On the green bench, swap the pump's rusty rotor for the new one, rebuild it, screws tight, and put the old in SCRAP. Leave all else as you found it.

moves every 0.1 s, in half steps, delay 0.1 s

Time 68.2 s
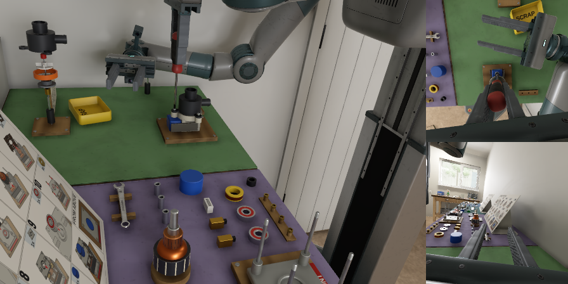C529 R456585464504500400400500496050e538586540 L487573483500600499452500588029e519512405

L502508501502340501500e507532505
L500508500503342499500
L501508498502374501500
L501508498502420501500
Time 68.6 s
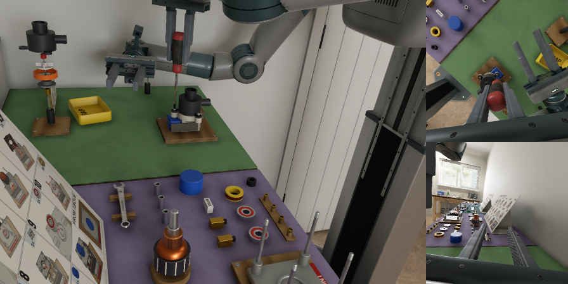C529 R456585464504500400400500496050e538586540 L487573484500600500402500522029e520516406

hold
hold
hold
hold
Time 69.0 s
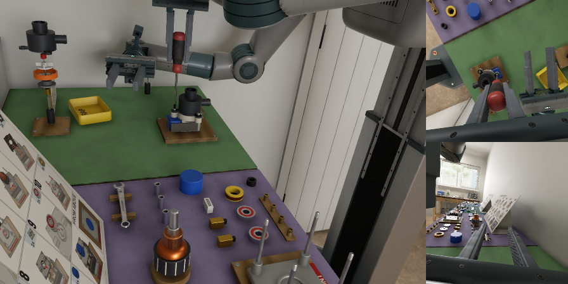C529 R456585464504500400400500496050e538586540 L487573484500600500400500498029e520518407

L503498499
L503488499500508500500e497484497
L503486497500548500500e489436485
L505486498500594500500e486422486
L506490496500630500500e489428485
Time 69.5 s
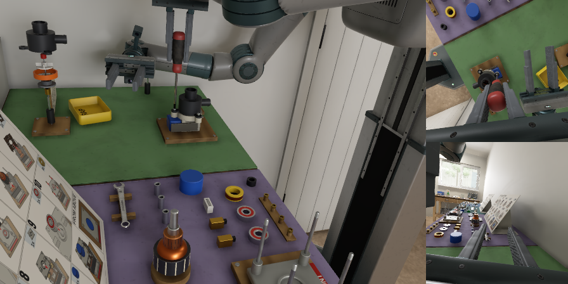C529 R455585464504500400400500496050e538586540 L487572484500600500400500503029e520516406

L508494497501648498500e494458493
L504496495501654498500
L504498495501658498500
L502498496500658500500
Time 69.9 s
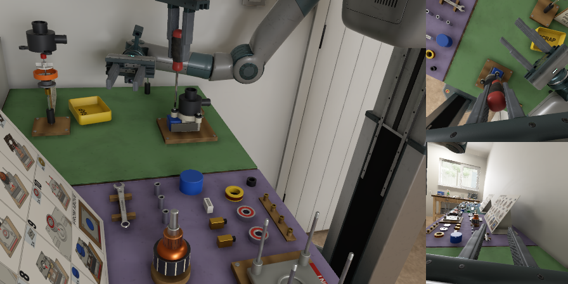C529 R456585464504500400400500496050e538587540 L487571483500600500427500569029e518506404

L503498497500658500500e499482497
L503498497500658500500
L503496497500658500500
L502496496500658500500
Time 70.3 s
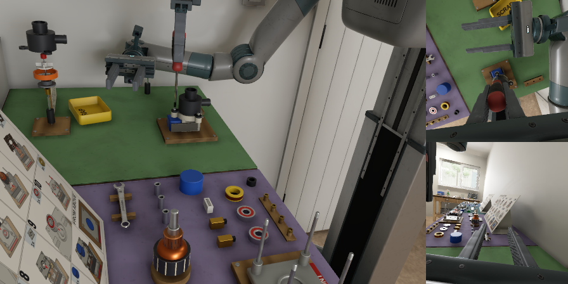C529 R456585464504500400400500496050e538587540 L487571483500600500504500600029e518504404

L500496496500658500500
L500498496500658500500e499490502
L502498496500656500500
L501498498500654500500e501504503
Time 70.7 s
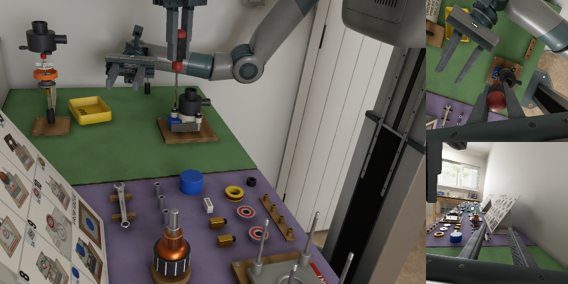C529 R456585464504500400400500496050e538587540 L487571483501600500578500563029e518502404

L503498499500654500500
L500498500500656500500
L500498500502656501500
L500498500502658501500e498486499
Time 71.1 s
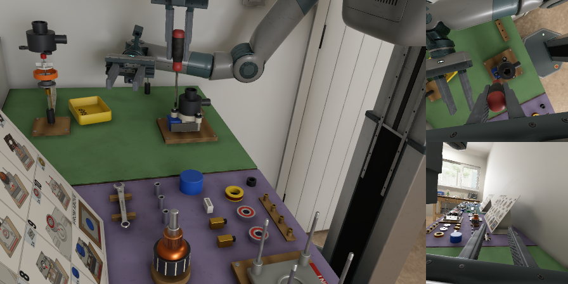C529 R456585464504500400400500496050e538586540 L487571483500600499599499485029e518502404

L502498501502658501500
L502496501502658501500
L504496502500658500500
L502498501500656500500
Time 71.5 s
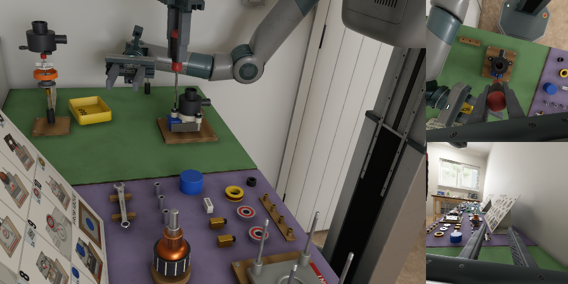C529 R456585464504500400400500496050e538587540 L486572483500600500554500416029e518501404

L504506502500620500500
L503518499
L503518499502494501500e501510498
L503512497502426501500
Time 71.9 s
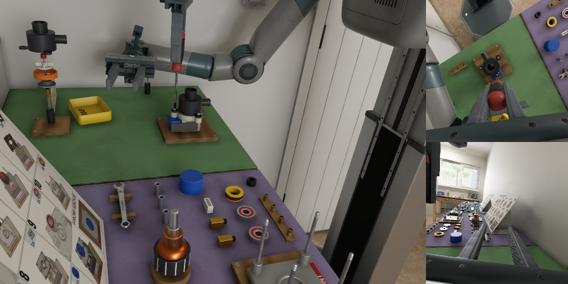C529 R456585464504500400400500496050e538587540 L486572483500600500487500401029e518501404

L504508495500378500500
L504508495500352500500
L504508495500344500500
L504508495500340500500e502516501
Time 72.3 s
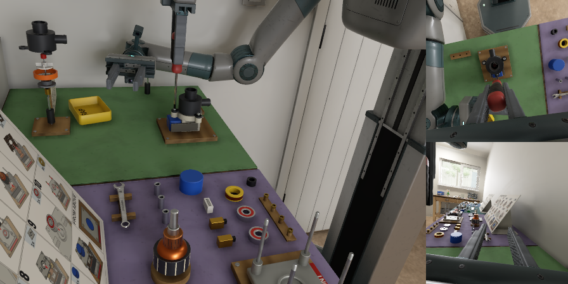C529 R456585464504500400400500496050e538587540 L486573483499600500534501406029e518502404

L504508495500340500500e503514499
L506508496501340498500e502514501
L506508496501340498500
L505508498501342498500e501514503
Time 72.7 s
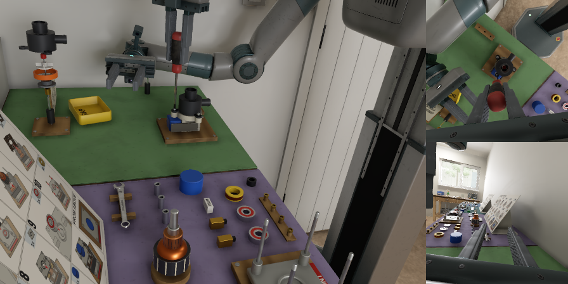C529 R456585464504500400400500496050e538586540 L486573483499600500593501463029e518503404

L505508498501344498500e500510504
L507508499501342498500e500508504
L507508499500342500500e501514503
L507508499500340500500e501518503
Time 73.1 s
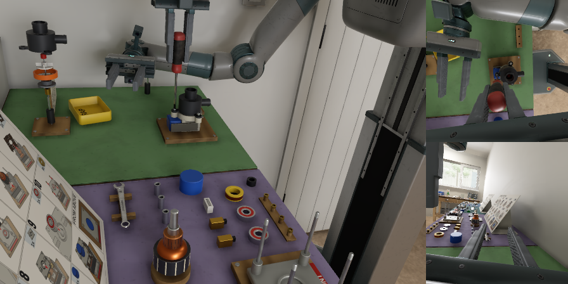C529 R456585464504500400400500496050e538586540 L487573483500600500590500544029e518504404

L506508500501340498500e502518501
L506508500501338498500
L504508500501338498500
L506508500500338500500
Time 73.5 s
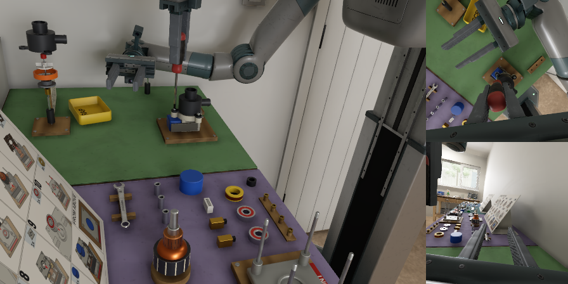C529 R456585464504500400400500496050e538586540 L487573483500600500526500596029e518505404

L504508502500340500500
R503498499 L504508502500340500500e505530504
L502508501503340499500e503524503
L503508499502340501500
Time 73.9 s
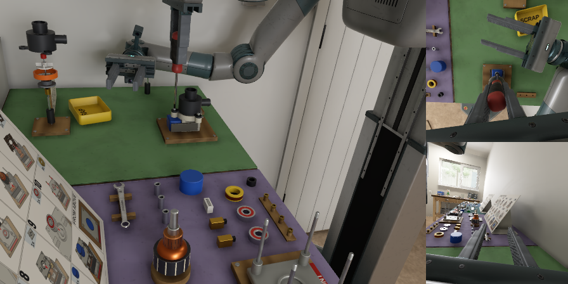C529 R456585464504500400400500496050e538586540 L487573483500600499445500583029e519508405

L503508499502340501500
L503508499502368501500
L503508499500414500500
hold
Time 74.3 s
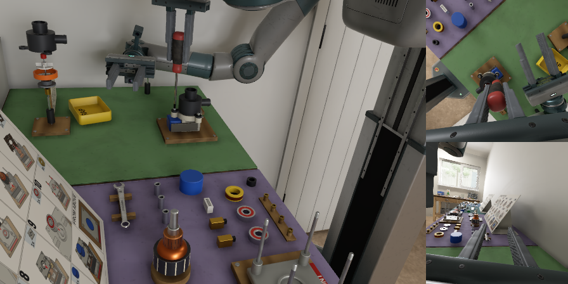C529 R456585464504500400400500496050e538586540 L487573483500600500401500516029e519511405

hold
hold
hold
hold
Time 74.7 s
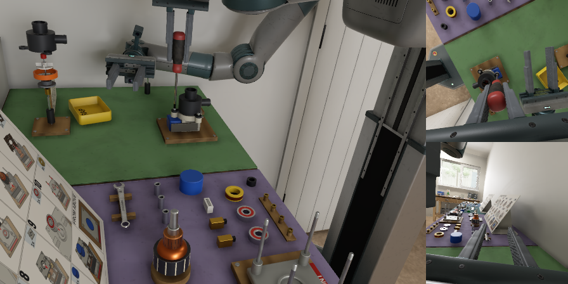C529 R456585464504500400400500496050e538586540 L487573484500600500400500498029e519512406

L503498497
L503488497503506499500
L503486497503544499500
L505486498500592500500e493456495
L505490498500630500500e492446499
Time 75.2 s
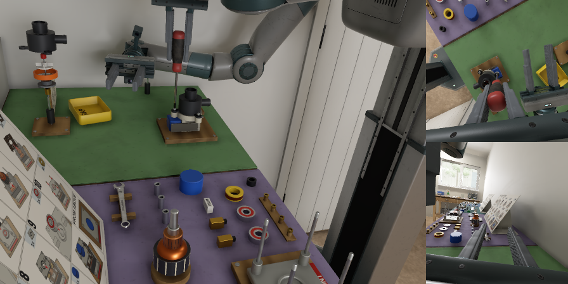C529 R455585464504500400400500496050e538586540 L487572483500600501400500508029e519512405

L505494498500648500500e493446495
L503496497500654500500
L504498495500658500500
L504498495500658500500
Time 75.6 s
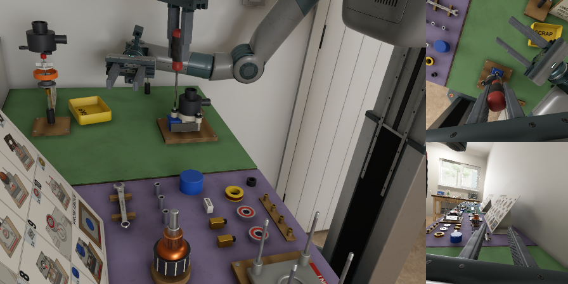C529 R456585464504500400400500496050e538586540 L487571483500600500435500576029e518505404

L504498495500658500500
L502496496500658500500e499490502
L502496496500658500500
L502498496500658500500
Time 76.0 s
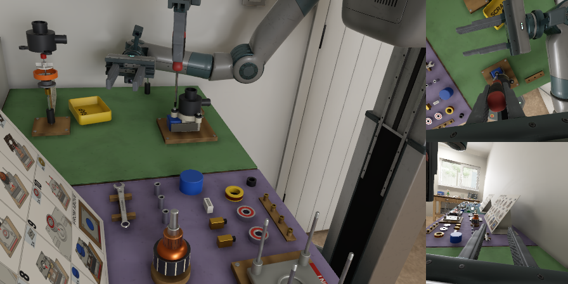C529 R456585464504500400400500496050e538586540 L487571483500600500514500599029e518503404

L502498496500656500500
L502498496500654500500
L501498498500654500500
L501498498500656500500
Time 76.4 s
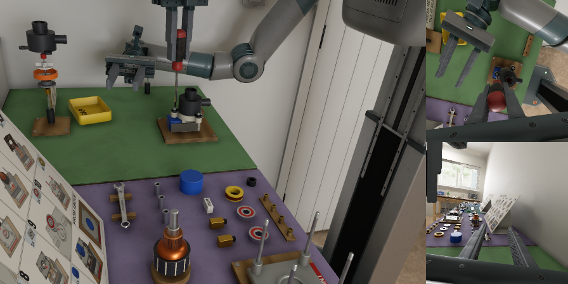C529 R456585464504500400400500496050e538586540 L487571483500600500583500555029e518502404

L500498500500658500500
L500498500500658500500
L502498501502658501500
L502498501502658501500
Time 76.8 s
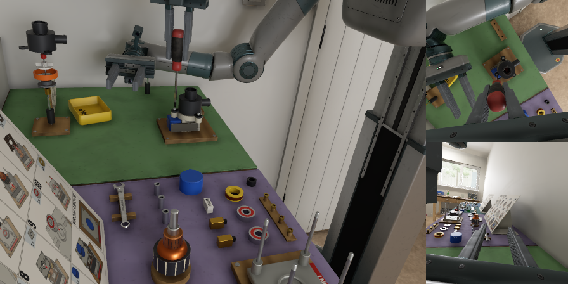C529 R456585464504500400400500496050e538586540 L486571483500600499597499475029e518501404

L502496501502658501500e499492502
Re494502498 L503496499500658500500
L502496501500658500500
L504500502500656500500e499490502
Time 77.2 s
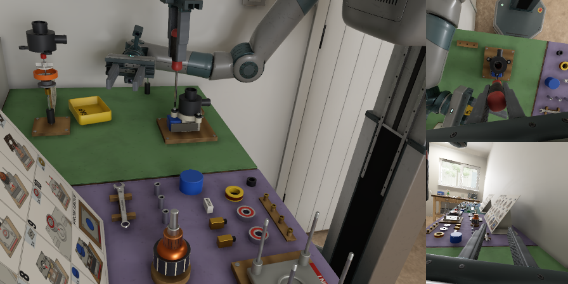C529 R456585464504500400400500496050e538586540 L486571483500600500545500411029e518500404

L502506501502620501500
L503516499
L503518497500494500500
L503512497500426500500
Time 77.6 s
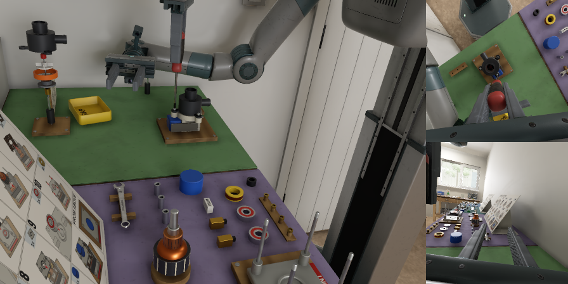C529 R456585464504500400400500496050e538587540 L486572483500600500485500401029e518499404

L503510497500376500500
L503508497500352500500
L504508495500344500500e501518503
L504508495500342500500e501516503
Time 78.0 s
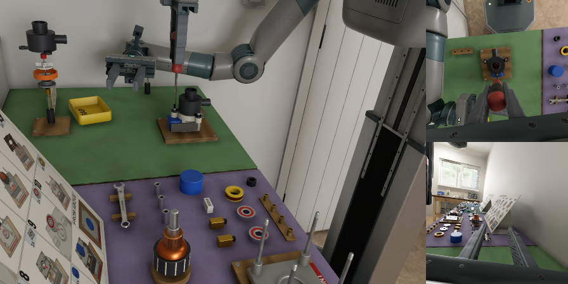C529 R456585464504500400400500496050e538586540 L486573483500600500544500410029e518501404

L504508495500340500500e502510496
L506508496500340500500
L506508496500340500500
L506508496501340498500
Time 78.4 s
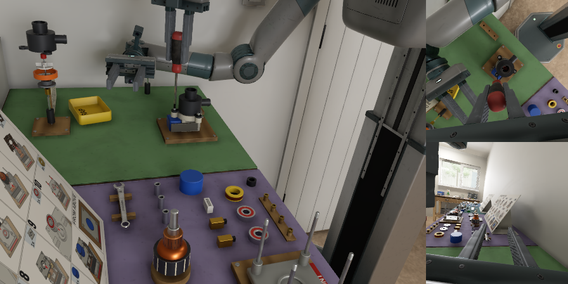C529 R456585464504500400400500496050e538587540 L486573483499600500596501473029e518502404

L505508498501340498500
L505508498501342498500e502514501
L507508499501342498500e500506504
L507508499500342500500e500504504
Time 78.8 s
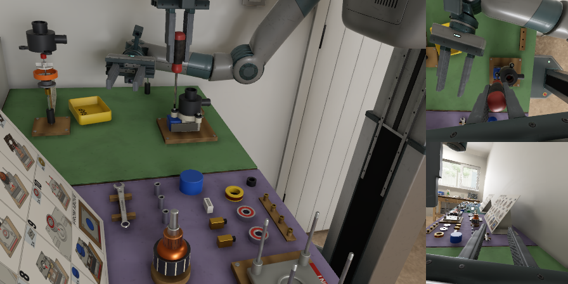C529 R456585464504500400400500496050e538587540 L487573483500600500584500554029e518504404

L506508500500342500500e501510503
L506508500501340498500e501516503
L504508500501340498500e502518501
L504508500501340498500
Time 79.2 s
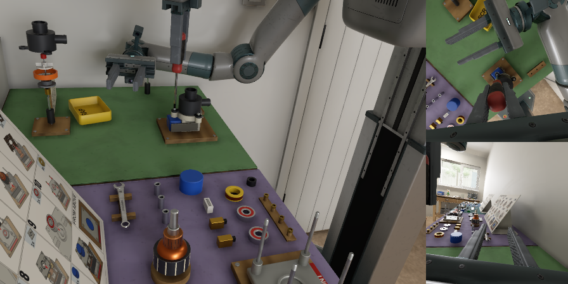C529 R456585464504500400400500496050e538586540 L487573483500600500516500599029e518504404

L504508502501340498500
L504508502500340500500
L504508502500338500500
L503508499502338501500e504526502
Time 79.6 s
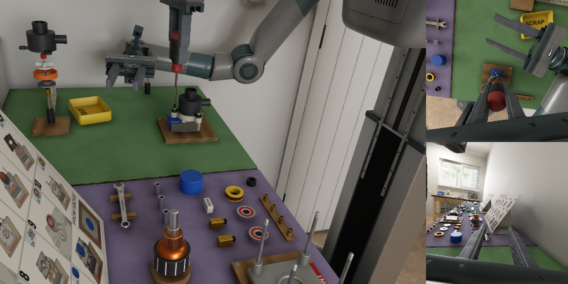C529 R456585464504500400400500496050e538587540 L487573483500600499436500577029e518507405

L503508499502340501500e504526500
L503508499502370501500e504522502
L503508499503414499500e502516501
Le502514501
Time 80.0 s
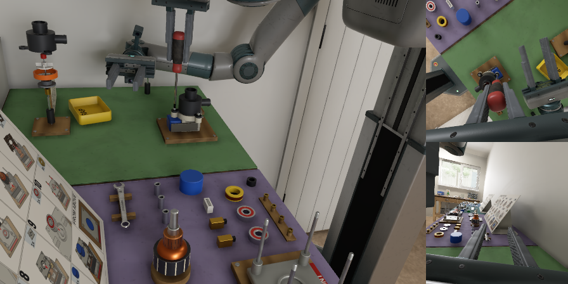C529 R456585464504500400400500496050e538586540 L487573483500600500400500509029e519510405

hold
hold
L503508499500498500500
hold
L504502500
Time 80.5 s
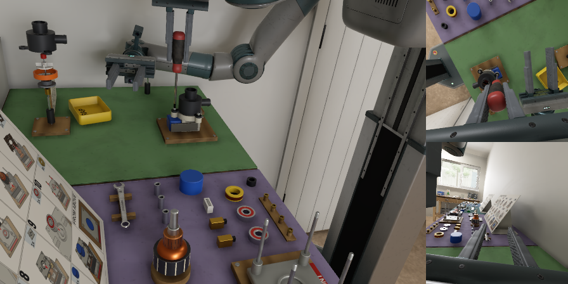C529 R456585464504500400400500496050e538586540 L487573483500600500400500497029e519510405

L503490497
L505486498500528500500
L505486498501574498500
L505488498500618500500
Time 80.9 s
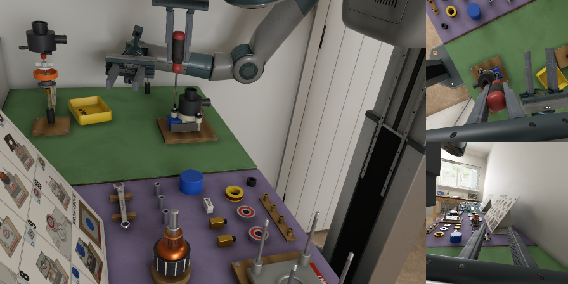C529 R455585464504500400400500496050e538586540 L487572483500600500400500500029e519510405

L505494498500644500500e497476497
L503496497500654500500
L503498497500656500500
L503498497501658498500
